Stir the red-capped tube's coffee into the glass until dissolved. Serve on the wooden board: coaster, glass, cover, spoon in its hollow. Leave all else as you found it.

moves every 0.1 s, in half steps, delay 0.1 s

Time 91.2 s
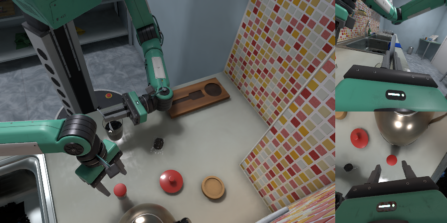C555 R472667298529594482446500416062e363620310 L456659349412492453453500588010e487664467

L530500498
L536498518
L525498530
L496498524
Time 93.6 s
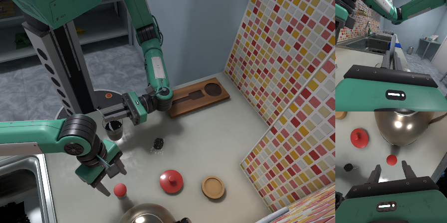C555 R472667298529594482446500416062e363620310 L456659349412492453453500588010e486664467

L530498498
L536498518
L525498530
L496498524
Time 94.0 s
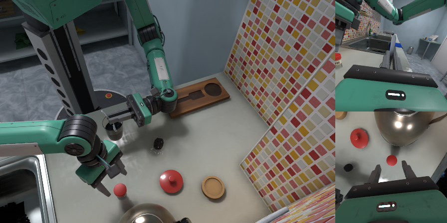C555 R472667298529594482446500416062e363620310 L462659351412492453453500588010e489663468

L469496508
L464498488
L473498476
L503498482
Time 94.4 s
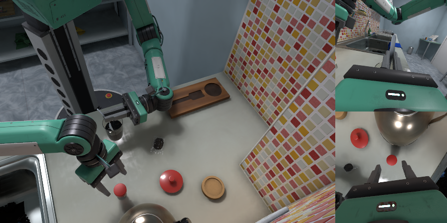C555 R472667298529594482446500416062e363620310 L456659349412492453453500588010e486664467

L529498500
L536496518
L525498530
L496498524
